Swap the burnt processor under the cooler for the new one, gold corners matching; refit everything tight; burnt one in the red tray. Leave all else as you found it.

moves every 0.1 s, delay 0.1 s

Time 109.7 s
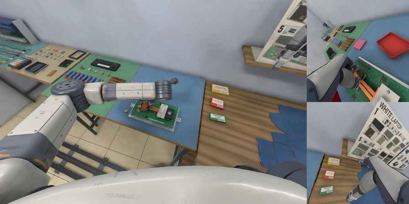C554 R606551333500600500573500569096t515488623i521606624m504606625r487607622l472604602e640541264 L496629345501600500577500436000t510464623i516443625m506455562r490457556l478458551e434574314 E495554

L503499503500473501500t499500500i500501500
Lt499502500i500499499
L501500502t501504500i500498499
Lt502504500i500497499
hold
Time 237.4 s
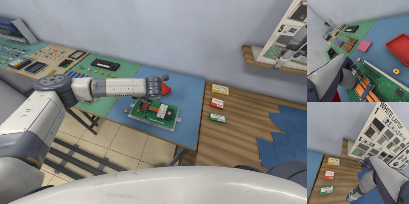C554 R606552333500600500573500569096t515488623i521606624m504606625r487607622l472604602e640540263 L486628349501600501579500439003t514467624i516442625m507455562r490457556l478458551e423570313 E495554

L501499499499464501500t500499500i500501500e528479508
Lt500502500i500499500
L500499500499497500500t501504500i500498500
hold
L500500500500500500500t500501500
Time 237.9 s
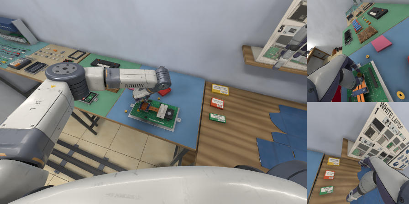C554 R606552333500600500572500569096t515488623i521606624m504606625r487607622l472604602e640540263 L486628349500600500597500478007t514470624i516440625m507455562r490457556l478458551e436562317 E495554

Lt500501500i499498500m500500502r500502502l500501501
Li499497500m500501507r500501504l500501503
Ll500501503
Lt501500500m500500503r500500502l501501502
Li500499500m499500502r500500502l501502503
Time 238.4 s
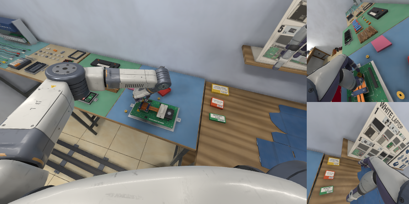C554 R606552333500600500572500569096t515488623i521606624m504606625r487607622l472604602e640540263 L486628349500600500597500477009t514471624i515436625m507456569r490458560l478460554e436562317 E495554

Lm499500502l501502503
L500500500500517500500r500500502l501501503
L500500500500542500500m500500502r500500502
L500499500500560500500m500500502r500500502l500500502e464475496
L500499499500565500500m500500502r500500502
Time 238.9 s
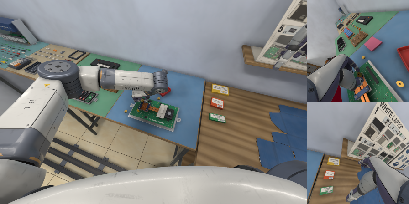C554 R606552333500600500572500569096t515488623i521606624m504606625r487607622l472604602e640540262 L486628349500600500584500445010t515471624i516435625m506457571r490459563l479462558e431560316 E495554

L500499499500566500500m500500502e453474488
L500500499499565500500m500500502r500501501l500499501
L500500500499566500500r500501501e451480480
L500500500500565499500
L499500500500560499500r500500501e468479482
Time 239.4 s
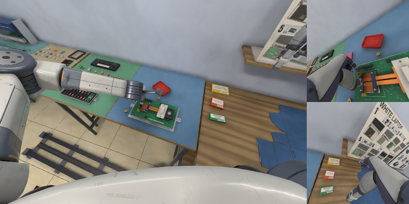C554 R606552333500600500572500569096t515488623i521606624m504606625r487607622l472604602e640540263 L486628348499600499488499401010t515471624i516435625m506457574r490459565l478461560e410549310 E495554

L499500500500551499500r500500501
L500499501499544499500e501466496
L501499501499536499500
L501499502500528499500
L500499502501521499500e511485502
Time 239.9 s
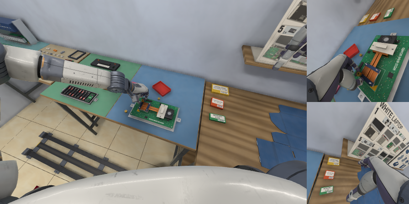C554 R606552333500600500573500569096t515488623i521606624m504606625r487607622l472604602e640540262 L486628348499600499421499439010t515471624i516435625m506457574r490460566l478461560e404535305 E495554

L500499503501518500500
L500500501500517500500e480533496
L500500500500518500500
L498501499500519500500e482543495
Re500500500 L500500500500524500500e488547496
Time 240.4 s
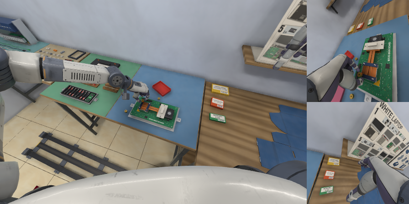C554 R606551333500600500572500569096t515488623i521606624m504606625r487607622l472604602e640540263 L486628349499600500406499466010t515471624i516435625m506457574r490460566l478461560e402540305 E495554

L500501500499533500500e497558498
L500500500499542500500e508557501
L499501500500551500500
L500501500500559500500
L501500500500564500500
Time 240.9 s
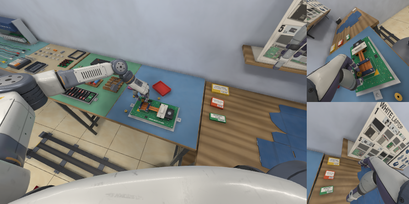C554 R606551333500600500573500569096t515488623i521606624m504606625r487607622l472604602e640540263 L486628348500600500405500531010t515471624i516435625m506457574r490460566l478461560e403563305 E495554

L502500499500566500500e561500524
L501499500500567501500e564490521
L500499500500566501500e564486518
L500499501501567502500
L500499501501566501500e546487507
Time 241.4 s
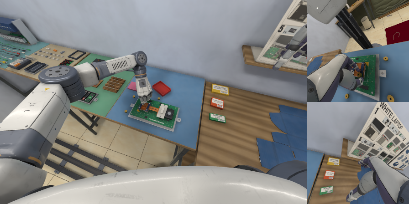C554 R606552333500600500572500569096t515488623i521606624m504606625r487607622l472604602e640540263 L486628348501600499485501599010t515471624i516435625m506457574r490460566l478461560e430564315 E495554

L500499501501567502500
L499499501501566502500
L500499501501551501500t500497500i500504500
L499499501501527501500
Lt500497500i500504500
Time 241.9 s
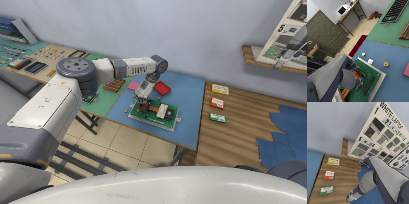C554 R606551333500600500573500569096t515488623i521606624m504606625r487607622l472604602e640540263 L486628348500600500575500566007t515469624i516437625m506457574r490460566l478461560e445558318 E495554

L500500501500501501500t500497500i500504500
L500500501t500502500i500504500
Lt501500500i500501500
Lt501495499i501505498m500500499r500500499l501500499
Lt501490498i502509497m500500497r500500497l501500497
Lt501490497i502511496
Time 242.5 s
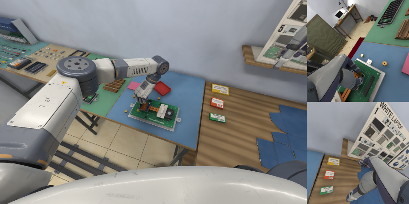C554 R606551333500600500572500569096t515488623i521606624m504606625r487607622l472604602e640540263 L486627348499600500577501564005t515468624i516440625m506457574r490460566l478461559e445558318 E495554

Lt501490497m500500497r500500497l501500497
L500500500500484500500m500500497r500500497
L500500500500460500500m500500497r500500497l501500498
L500500500500442499500m500500497r500500497l500500498e485514498
L500500500501436499500
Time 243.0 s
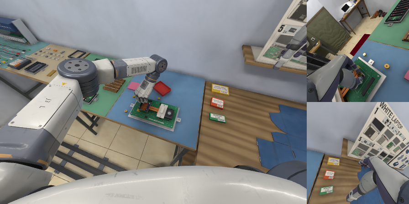C554 R606551333500600500573500569096t515488623i521606624m504606625r487607622l472604602e640540263 L486628348499600500560500580003t515467624i516441625m506456569r490460561l479461555e445560318 E495554

L499500500501434500500m500500497r500499497l500500498e460509495
L499500500500434500500
L499500500500434500500m500500497l500499498e444507488
L499500501500435499500m500499498r499499498
L499500500501435499500e437501478
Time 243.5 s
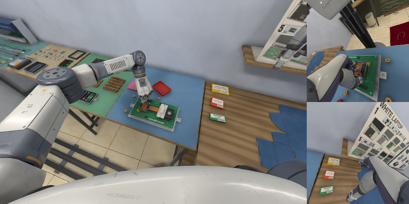C554 R606552333500600500572500569096t515488623i521606624m504606625r487607622l472604602e640540263 L486628348499600500455499590003t515467624i516441625m506456565r490459558l479460552e425565314 E495554

L499500500501434499500
L499500500501439499500t502490498m500499499r500498499l500499499e449491476
L500500500501448499500e463482482
L500500500501455500500
L499500500501460500500
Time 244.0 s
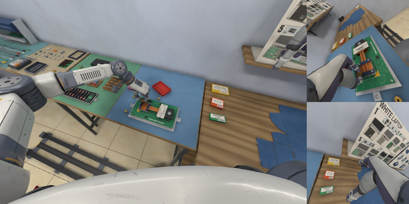C554 R606552333500600500572500569096t515488623i521606624m504606625r487607622l472604602e640540263 L486628349499600500401499515003t515466624i516441625m506455563r490457556l478459551e400563304 E495554

L499500500501464499500e489474495
L500500500500467499500e497470500
L500500499500468500500
L500500499499467500500
L500500499500464500500
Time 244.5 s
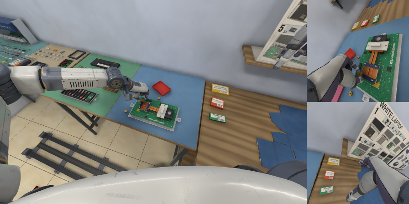C554 R606551333500600500573500569096t515488623i521606624m504606625r487607622l472604602e640540263 L486627349499600500414499448003t515466624i516440625m506454563r490457556l478459551e396550302 E495554

L500500500500461500500
L500500500501457500500
L500500500500448500500
L500500500500440500500e535522518
L500500500500434500500
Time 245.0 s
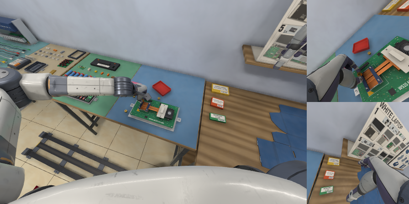C554 R606551333500600500573500569096t515488623i521606624m504606625r487607622l472604602e640540263 L486627348500600500467500406003t515466624i516440625m506454563r490457556l478459551e399558304 E495554

L500500500501434501500e552520521
L500500500500434501500e557518519
L500500500499433501500e558500519
L500501500499433501500e558481518
L500500500499439501500t502493498i501507498e550475514
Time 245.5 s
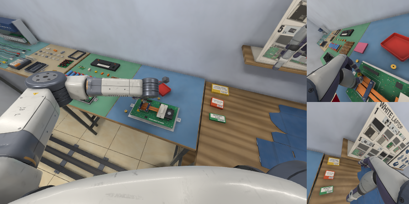C554 R606552333500600500573500569096t515488623i521606624m504606625r487607622l472604602e640540263 L486628349501600500570499428004t515467624i516441625m506454563r490457556l478459551e423566313 E495554

L500499499500461501500t501498499i500502499
L500500499499483501500t501501500i500499500
Lt500503500i500497500
Lt500503500i500497500
hold
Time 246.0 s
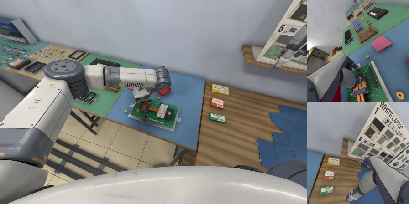C554 R606551333500600500573500569096t515488623i521606624m504606625r487607622l472604602e640540263 L486627349500600501598500478007t515469624i516439625m506454563r490457556l478459551e436560317 E495554

Lt500502500m500500502r500501501l500501501
Li499499500m500501505r500501502l501502503
Li499499500m500502507r500502506l501501505
Lm500501504r500501504
Lm500500502r500503504l500500502
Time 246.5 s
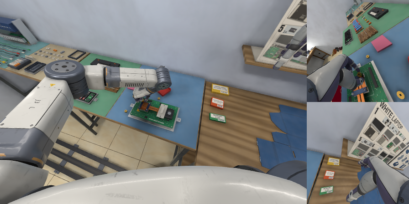C554 R606551333500600500572500569096t515488623i521606624m504606625r487607622l472604602e640540263 L486627348500600500598500478010t515471624i516436625m507456567r490458559l479460554e436560317 E495554

Lm500500502r500502504l500500503
hold
Lm500500502
L500500500500516500500m500500502r500499501l500500502e493492500
L500500501500540500500m500500502r500499501
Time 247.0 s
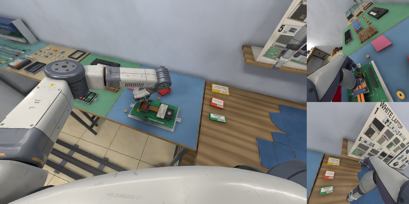C554 R606551333500600500572500569096t515488623i521606624m504606625r487607622l472604602e640540263 L486627348500600500597500478010t515471624i515436625m507456571r490461565l478460558e436560317 E495554

L499499501500558500500m500500502r500499501e465473496
L499499499500564500500m500500502
L500499499500566500500e453475488
L500500499500566500500
L500500500499565500500l501501500e450481480
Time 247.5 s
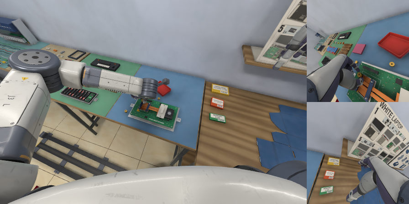C554 R606552333500600500572500569096t515488623i521606624m504606625r487607622l472604602e640540263 L486628349499600500544500410010t515472624i515436625m507457574r490460566l478460559e420550314 E495554

L500500500499566499500e457480479
L500499500500561499500
L500500500500552499500
L500500500499546499500e503467496
L501499501499537499500
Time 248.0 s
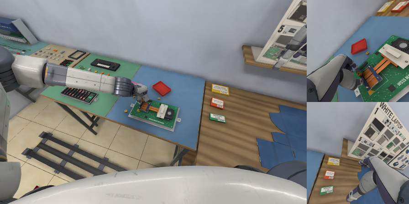C554 R606552333500600500572500569096t515488623i521606624m504606625r487607622l472604602e640540263 L486628348498600500444499417010t515472624i515436625m507457574r490460566l479461560e403540306 E495554

L500498502500526499500
L500499502501517499500e521474503
L499499503501513499500e507493501
L500500502500514500500
L500501500500514500500
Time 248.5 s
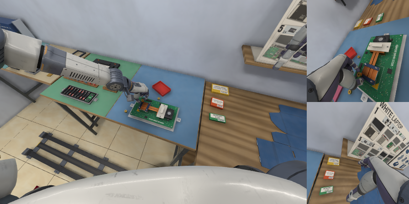C554 R605552333500600500573500569096t515488623i521606624m504606625r487607622l472604602e640540263 L486627349499600500414500449010t515472624i515436625m507457574r490460566l479461560e410526307 E495554

L499501499500515500500
L499500500500514500500e480536495
L500500500500514500500
L501500500500520500500e489542497
L501500500500533500500e495556497
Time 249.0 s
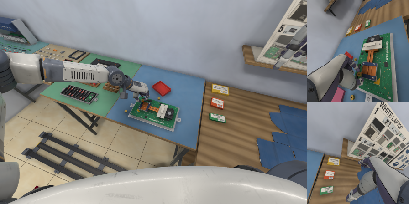C554 R606551333500600500572500569096t515488623i521606624m504606625r487607622l472604602e640540263 L486628348500600500404500470010t515472624i515436625m507457574r490460566l479461560e400543305 E495554

L499501500500543500500e508561502
L498501500499553500500
L500500500500560501500
L502499500500565500500
L502499500500566500500e562500524
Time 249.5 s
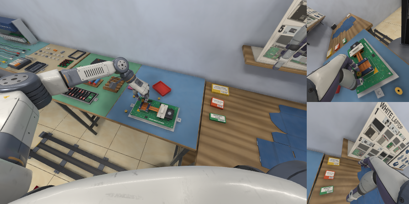C554 R606551333500600500573500569096t515488623i521606624m504606625r487607622l472604602e640540263 L486628348500600500410500543010t515472624i515436625m507457574r490460566l479461560e408564308 E495554

L501500500500567501500e566490522
L500499501500566501500
L500499501500566502500e556487510
L500499500501566502500
L500499501501567502500
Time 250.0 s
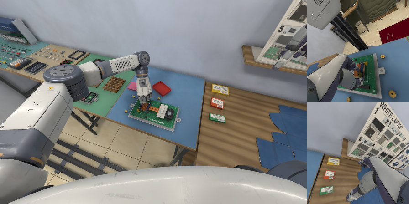C554 R606552333500600500573500569096t515488623i521606624m504606625r487607622l472604602e640540263 L486628348501600499499501600010t515472624i515436625m507457574r490460566l479461560e436563317 E495554

L500499501501566501500t500497500i500501500
L499498502501548501500t500495500i500504500
L499498501501524501500t500495500
Lt500495500i500504500
Lt500500499i501504500
